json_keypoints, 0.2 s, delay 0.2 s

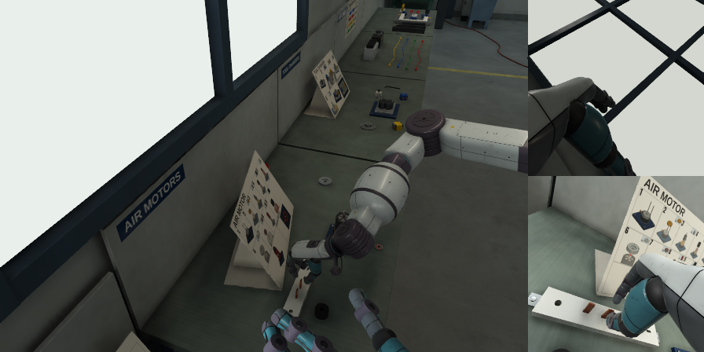R 730 -25 69, 10 0 -100, 98 -19 10, 8, tips 21 38 153, 24 78 154, 9 55 93. L 570 455 601, 79 -59 17, -50 -77 -39, 119, tips 21 14 152, 30 -130 154, 6 -130 154. Base. Camera 525 738 1003, 32 -75 -58, -93 -37 -2
{"right": {"points": [717.9, -25.3, 188.0, 715.7, -22.2, 67.2, 743.5, -27.8, 69.9], "thumb": [21.2, 37.6, 153.4], "index": [23.6, 78.3, 154.5], "middle": [8.9, 54.7, 92.6]}, "left": {"points": [475.4, 525.6, 580.0, 535.2, 400.7, 573.7, 604.3, 508.4, 628.0], "thumb": [21.4, 13.5, 151.9], "index": [29.9, -129.6, 153.6], "middle": [5.8, -130.1, 154.5]}, "base": [0.0, 0.0, 0.000]}

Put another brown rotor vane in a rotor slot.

{"right": {"points": [717.8, -25.2, 175.8, 715.9, -22.1, 55.0, 743.3, -27.6, 57.7], "thumb": [21.9, 38.1, 153.3], "index": [23.6, 78.5, 154.5], "middle": [8.9, 54.8, 92.5]}, "left": {"points": [475.6, 525.6, 580.0, 535.4, 400.7, 573.8, 604.5, 508.4, 628.0]}, "base": [-0.1, -0.1, 0.000]}
